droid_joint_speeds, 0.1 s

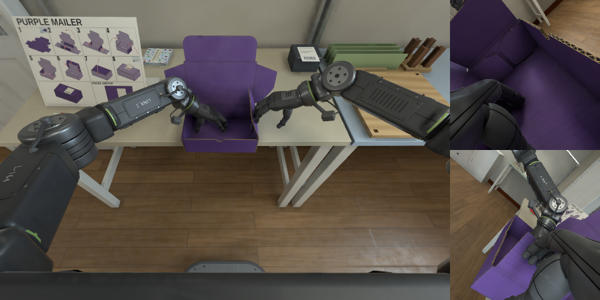R joints 71 51 -78 93 118 -53 -56, 518 -127 943, 3 23 -97, 12 96 23, 56, tips 13 5 105, 17 74 105, 3 73 105, -10 75 102, -24 77 91. L joints 69 24 -84 63 -73 55 119, 578 54 832, 1 -2 -100, -7 100 -2, 81, tips 13 9 104, 17 -88 105, 4 -89 104, -10 -89 102, -23 -86 87. Torso joints 714. Base. Head 0 55. Camera 123 0 1373, 57 0 -82, 0 -100 0

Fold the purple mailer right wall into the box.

[-0.03, -0.29, -0.07, -0.19, -0.13, -0.07, -0.02, 0.30, 0.000, 0.000, 0.000, 0.000, 0.000, 0.000, 0.000, 0.000, 0.000, 0.000, 0.000, 0.000, 0.000, 0.000, 0.000, 0.00, 0.00, 0.00, 0.00, 0.00, 0.00, 0.00, 0.01, 0.000, 0.000, 0.000, 0.000, 0.016, 0.012, 0.000, 0.000, 0.000, 0.000, 0.000, 0.000, 0.000, 0.000, 0.000, 0.000, 0.000, 0.000, 0.00, 0.00, 0.00]
